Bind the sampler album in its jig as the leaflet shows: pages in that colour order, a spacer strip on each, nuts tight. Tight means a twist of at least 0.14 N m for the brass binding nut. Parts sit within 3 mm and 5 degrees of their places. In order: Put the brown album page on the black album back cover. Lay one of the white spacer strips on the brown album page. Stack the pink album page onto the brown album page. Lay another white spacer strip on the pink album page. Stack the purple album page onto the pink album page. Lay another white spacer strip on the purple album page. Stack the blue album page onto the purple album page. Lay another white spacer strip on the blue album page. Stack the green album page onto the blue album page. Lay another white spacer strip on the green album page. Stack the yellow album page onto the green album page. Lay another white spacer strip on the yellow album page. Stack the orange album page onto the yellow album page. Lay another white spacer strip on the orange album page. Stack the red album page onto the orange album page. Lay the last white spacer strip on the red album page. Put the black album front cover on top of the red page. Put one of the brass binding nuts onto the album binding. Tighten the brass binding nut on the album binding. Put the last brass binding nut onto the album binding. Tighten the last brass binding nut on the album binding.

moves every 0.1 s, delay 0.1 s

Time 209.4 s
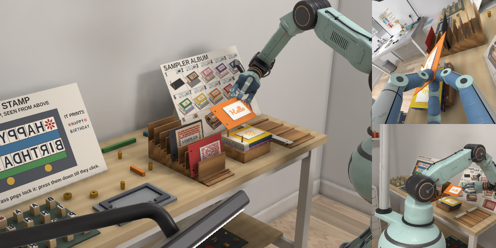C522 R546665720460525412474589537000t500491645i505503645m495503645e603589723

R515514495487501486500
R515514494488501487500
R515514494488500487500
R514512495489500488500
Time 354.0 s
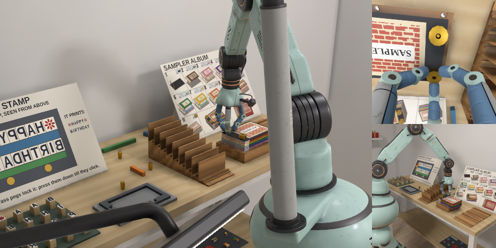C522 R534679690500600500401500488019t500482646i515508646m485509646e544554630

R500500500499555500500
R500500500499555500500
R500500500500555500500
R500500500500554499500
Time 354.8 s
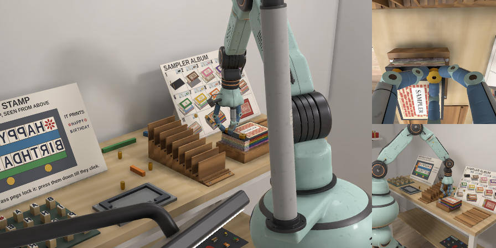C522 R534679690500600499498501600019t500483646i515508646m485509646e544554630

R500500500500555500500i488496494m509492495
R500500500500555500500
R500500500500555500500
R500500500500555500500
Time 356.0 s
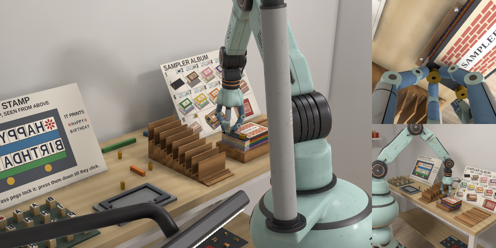C522 R534680690500600499560499420019t500482646i515508646m484508646e544554630

R500500500500531500500t500502499i497499499m503498499
R500500500500511500500t500499500i501501500m499500500
Rt500497500i502502500m497501500
Rt500496500i503502500m496501500
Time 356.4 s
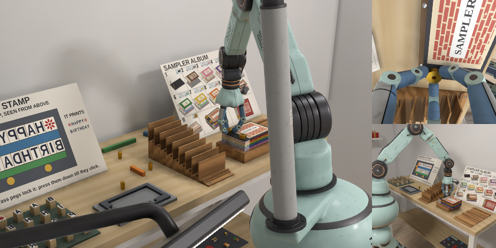C522 R534680690500600499535499406024t500480646i517510646m482509647e544554630

hold
Ri502501500m498501500
Ri502501500m499501500
R500500500500496500500t500499500m500501500
R500500500500479500500m500501500
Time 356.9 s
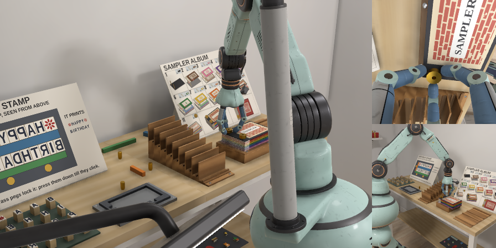C522 R534680690500600499538499407029t500477646i519511646m480511647e544554630

R500500500500460500500m500501500
R500500500500451500500
R500500500500449501500
R500500500500449501500
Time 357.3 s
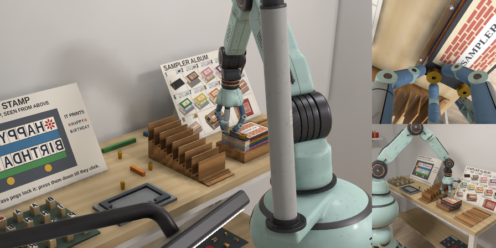C522 R534680690500600499588500452030t500477646i520511646m480511647e544554630

R500499500500449500500
R500499500500450500500
R500500500500449500500
R500501500500449500500
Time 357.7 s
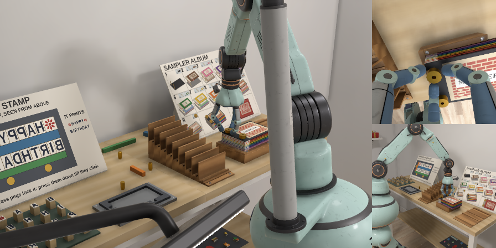C522 R534679690500600499598500518030t500477646i520511646m480511647e544554630

R500500500500449500500
R500500500500450500500
R500500500500454500500
R500500500500471500500
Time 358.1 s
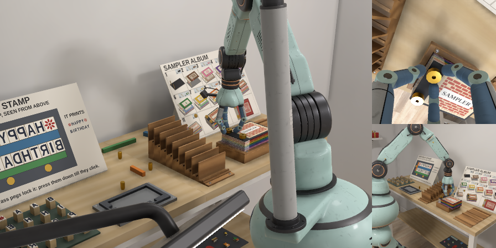C522 R534680690500600499552500585030t500477646i520511646m480511647e544554630

R500500500500490500500
hold
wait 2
Rt500504501i496498501m505498500
hold
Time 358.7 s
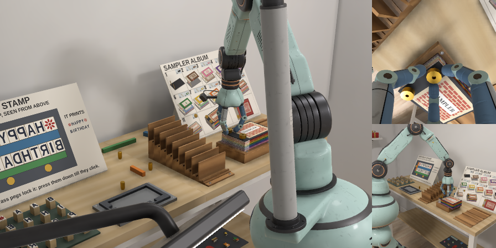C522 R534680690500600500544500590030t500477646i520511646m480511647e544554630

Rt500504500i496498500m505497500
Rt500506500i494497500m505497500
Rt500506500m501499500
R500501500t500504498i495497497m505497497
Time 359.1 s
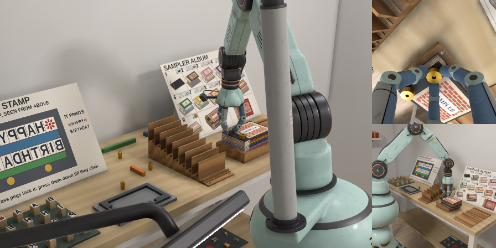C522 R534679690500600500544500590021t500482648i516509648m484509648e544554630

Rt500509494i487492492m514492492
Rt500515491i480488486m521488487
R500500500500501500500t500512494i484491491m516491491
R500499500500509500500
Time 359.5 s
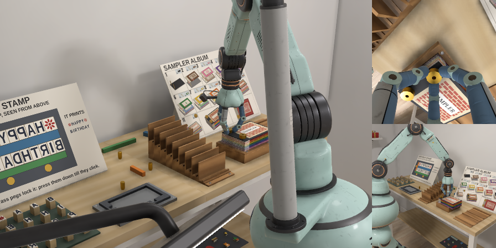C522 R534680690500600499544500590018t500483646i515508646m485508646e544554630

R500499500500519500500t500511495m515492492
R500500500500523500500
R500500499500523500500
R499499499500522500500
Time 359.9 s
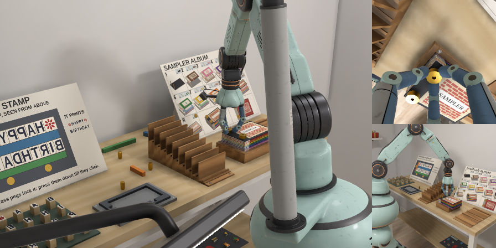C522 R534680690500600499567500574018t500483646i515508647m485508646e544554630

R499500500500521500500
R500500500500513500500
hold
hold
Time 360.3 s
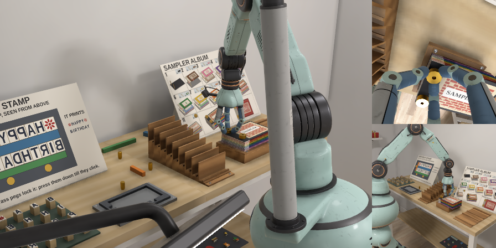C522 R534680690500600499583500556018t500482646i515508647m485508646e544554630

R500499500500510500500
R500499500500520500500
R500500500500522500500
R500500500500522500500
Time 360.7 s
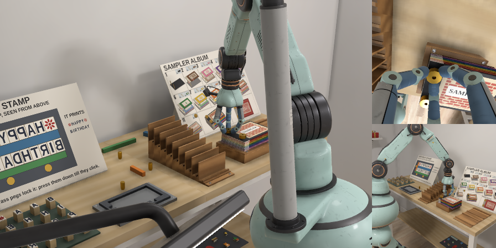C522 R534680690500600499594500535018t500482646i515508647m485508646e544554630

R500499500500523500500
R500499500500521500500
R500500500500513500500
Ri482494491
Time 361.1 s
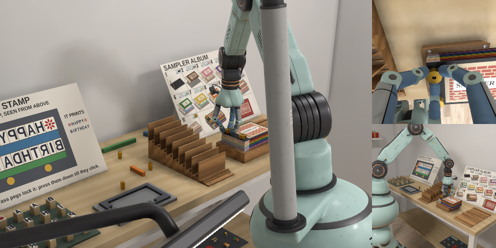C522 R534680690500600499600500508019t500482646i516507647m487510646e544554630

Rt500512494i481494490m514489491
Rt500514493i479493488m516487490
R500499500500501500500t500516492i476492486m519485488
R500499500500507500500
R500499499500513500500m518485487
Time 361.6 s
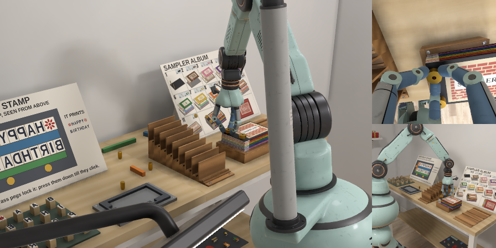C522 R534680690500600499600500505018t500483646i516506646m487510646e544554630

R500500499500515500500i476493486
R500500500500515500500
R500499500500510500500i475495486m517482487
Ri475497487
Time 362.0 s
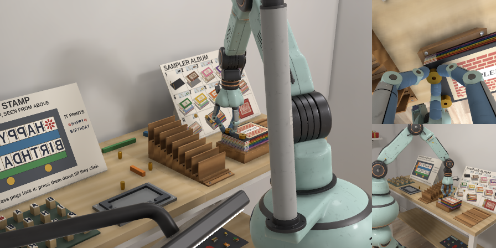C522 R534680690500600499599500484017t500483646i516504646m488512646e544554630

hold
Ri474498487m516480487
hold
Ri473499487m515479487
hold
Ri473500487m515478487
hold
R500499499t501515492i473501486
hold
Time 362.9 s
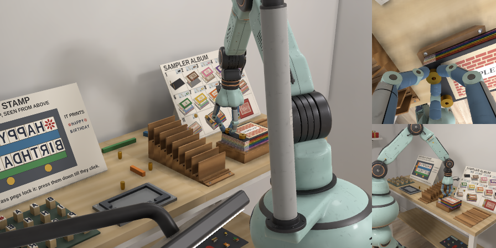C522 R534680690500600499599500483017t500483646i515505646m487511646e544554630

Rt501515492i473502486m515477486
hold
R500499499500504500500
R500499499500511500500t501515493m515476486
R500500499500516500500
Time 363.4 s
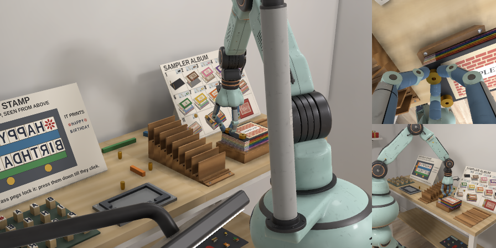C522 R534679690500600499598500479017t500484645i515505646m486511647e544554630

R500500499500517500500
R500500499500514500500t501514493i473503487m515474485
hold
hold
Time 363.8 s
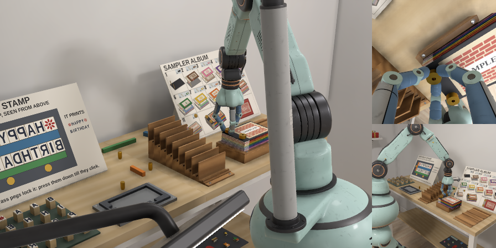C522 R534680689500600499592500460018t500482646i510513645m487510646e544554630

Rt501517492i481493489
Rt501518491i497482495m512479488
R500500501500506500500t500513494i502486499m516501493
R501500500500515500500
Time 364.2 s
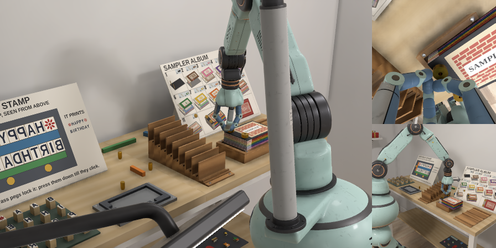C522 R534679689500600499591500459004t500489644i495505637m491493640e544554630

R501500500500521500500t500494503i513500510m500512506
R501501500500523500500i512499509m500510506
R501502500500523500500i511499508m501509505
R501503501499523500500i508498507m506505502
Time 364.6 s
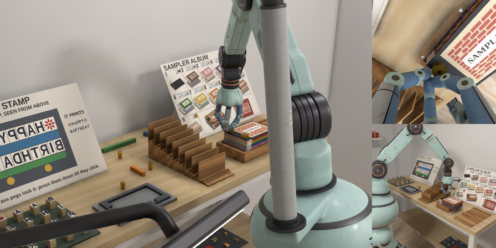C522 R534679689500600500571500430007t500484646i497504640m487501647e544553629

R501503501499518500500m509502499
R501504501i506498505m510500498
R501505501500502499500t500507497i503497501m514498493
Rt500514494i496492495m522493487
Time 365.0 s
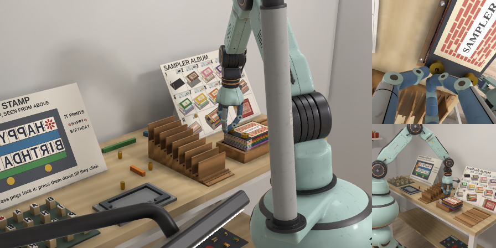C522 R534678689500600499559499419007t500483647i496503642m487501649e544553629

R500505501500500500500t500518491i490489490m529490481
R501504501t500511495i494493495m523495487
Rt500505498i499497500m516500493
R500500500t500501500i503500503m512503496
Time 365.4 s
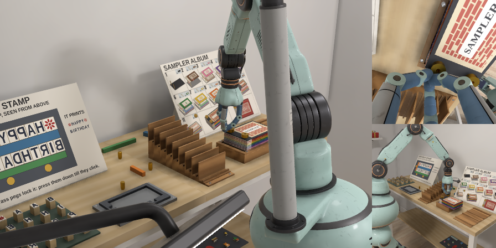C522 R533679690500600499559500419001t500489645i497500641m489497647e544554629

Ri503500502
Rt500503499i501499501m513501495
hold
hold
R501495500500499500500
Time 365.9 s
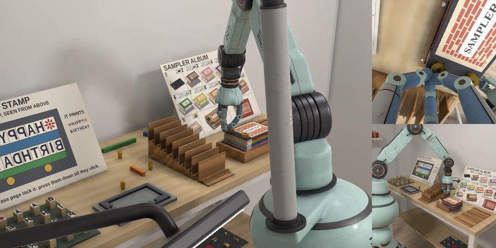C522 R533678690500600499559499419000t500489645i498501642m489498648e544553629

R502489500500497500500i501499501m512500495
R503490501500492500500t500498499i506501502m507503496
R503495503500487500500t500491501i516507504m496509499
R504498503500485500500t500486501i521511503m487511499
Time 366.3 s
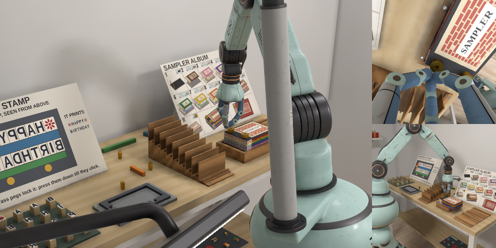C522 R534675690500600499570500429009t500483646i509505645m490504646e545552628

R504499503500485500500i517510502m486511501
R504499502500485500500
R504499502500486500500
R502500501500491500500
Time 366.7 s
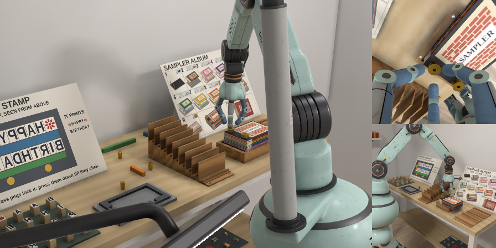C522 R536674691500600499583500444035t500475646i522513647m478512647e546552628

hold
hold
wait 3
R500501501
hold
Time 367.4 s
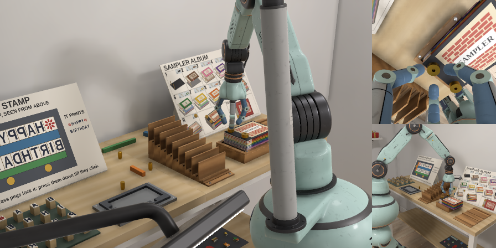C522 R536674691500600499584500446036t500474646i523513647m477513647e546552628

hold
hold
R500505499
R500510499
R499513500
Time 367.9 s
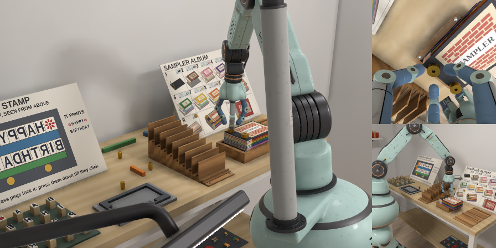C522 R536676691500600499584500446036t500474646i523513647m477513647e546553629

R499512500
R500507500
hold
hold
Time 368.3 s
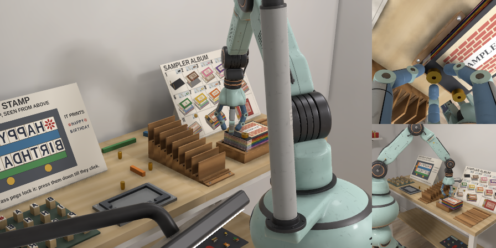C522 R536680691500600499584500446036t500474646i523513647m477513647e545555631

Rt500504500i496497500m505497499
hold
Rt500504500i496497500m505497500
Rt500504500i495498500m504498500
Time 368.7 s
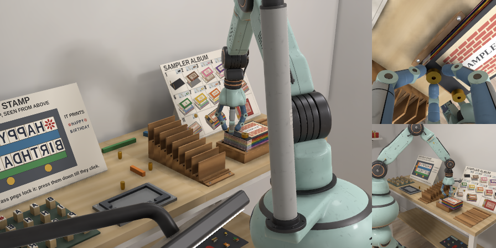C522 R536680691500600499584500446027t500478646i519511647m482510646e545555631

Rt500504500i495498500m504498500
Rt500504500i495498500m505498500
Rt500499500i495497500m502499500
Rt500502499i497498498m503498498
Rt500507497i492495495m508495495
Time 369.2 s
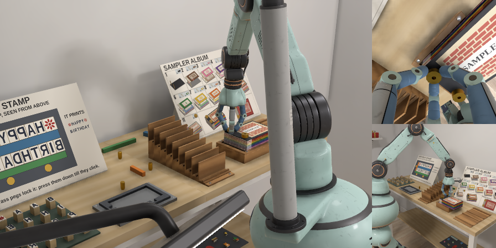C522 R536680691500600499584500446021t500480647i515509648m484509647e545555631

Rt500510496i490494494m511494494
Rt500507497i492495496m509496496
R499500499
R497500498
R496500497m508495496
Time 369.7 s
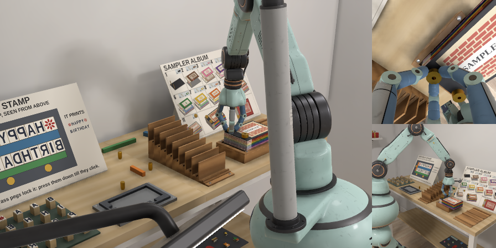C522 R536680691500600499584500446019t500482646i515509647m485509646e545555631

R497500497
R497500498
R497500498
R497500498
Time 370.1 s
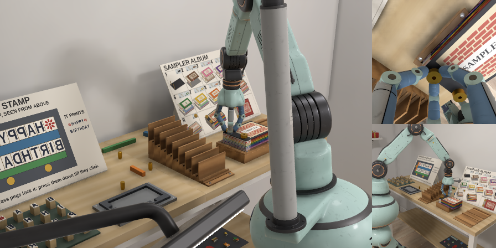C522 R534680690500600499584500446019t500482646i515509647m485509646e544554630

R497500498t500505498i493496496m505496497
Rt500502499i498499499m502499499
R499500499t500499500i501500500m499501500
Rt500497500i503501500m497502500
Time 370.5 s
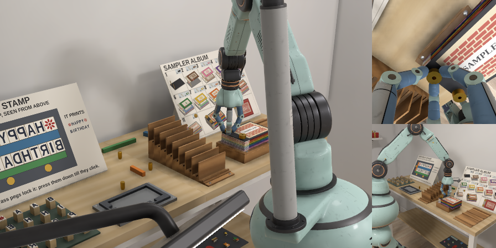C522 R533680689500600499584500446021t500481646i516509647m485509646e544554630

Rt500496500i503502500m497502500
Rm497501500
Rt500499500i502502500m498501500
Ri502501500
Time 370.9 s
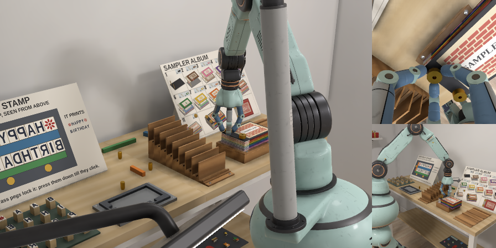C522 R533680689500600499584500446028t500477646i519511647m481511646e544554630

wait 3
R500499501
R501499501t500504500i496498500m504498500
hold
Rt500504500i495498500
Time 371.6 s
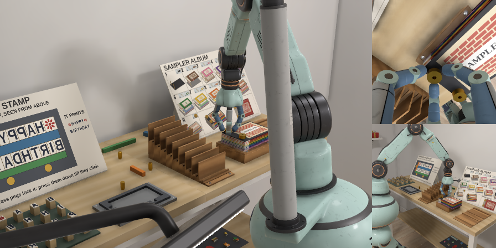C522 R534680690500600499584500446024t500480646i518510647m483510646e544554630

Rt500499500i495497500m504498500
Rm499500500
Rt500505498i495497497m505497497
Rt500514495i485491491m515491492
Rt500516493i481489488m519489489
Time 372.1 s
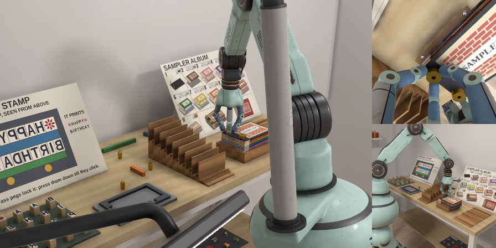C522 R534680690500600499584500446020t500481646i515509647m484509646e544554630

R500499500500501500500
R500499500500507500500t500514493
R500499500500513500500t500515493i481489488m518490489
R500500500500516500500i480490488m518489489
